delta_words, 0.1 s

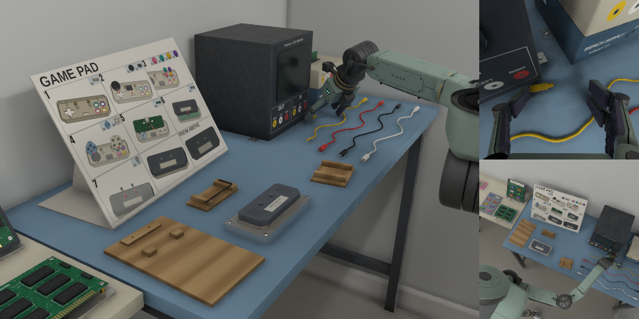R 244 468 1383, -24 79 57, 86 -9 49, 92. Base. Camera 487, 0 41 91, 100 0 0

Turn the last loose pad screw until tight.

R left 1 away 1 tipaway 1 ccw 1 tipright 1 close 1 B500500500
